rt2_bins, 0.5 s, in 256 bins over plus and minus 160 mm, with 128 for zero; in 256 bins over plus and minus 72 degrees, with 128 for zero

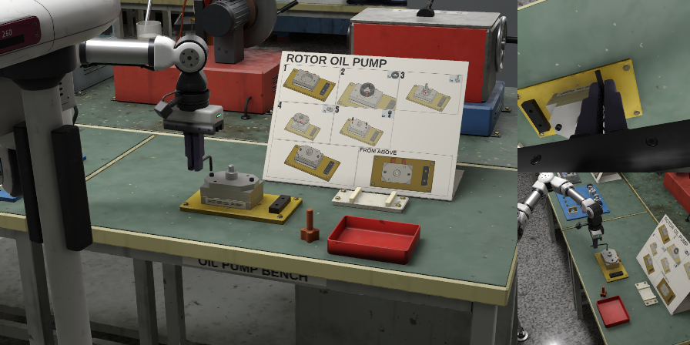R 658 -34 961, -2 0 -100, -5 100 0, 4. Base. Camera -720 -910 1552, 83 44 -35, 46 -89 -2

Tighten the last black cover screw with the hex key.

0 128 129 122 128 127 126 255 128 128 128
